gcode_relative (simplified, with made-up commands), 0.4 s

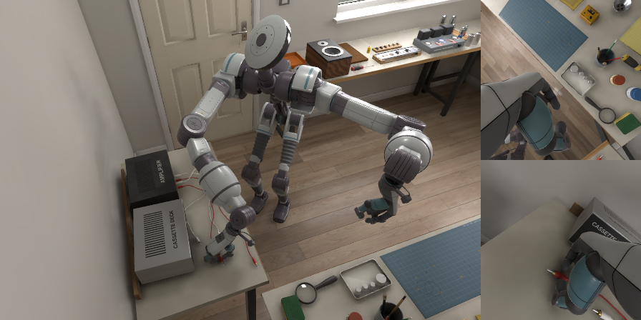R 890 87 0, 1 -2 -100, 69 -73 2, 10, tips 24 36 133, 26 80 135, 8 54 93. L 707 577 331, 34 -61 -72, 41 -59 70, 16, tips 24 -33 133, 25 -84 135, 8 -54 93. Base. Camera 1464 499 1277, -64 -32 -70, -42 91 -4

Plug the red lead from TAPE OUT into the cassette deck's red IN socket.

T1 G91 G1 X0.0 Y-0.1 Z-0.6 A0.0 B0.0 C0.0 S2.7
T1 M100 (thumb) 0.0 1.0 0.0
T1 M100 (index) 1.3 -5.0 0.3
T2 G91 G1 X0.0 Y0.0 Z0.0 A0.0 B0.0 C0.0 S15.9
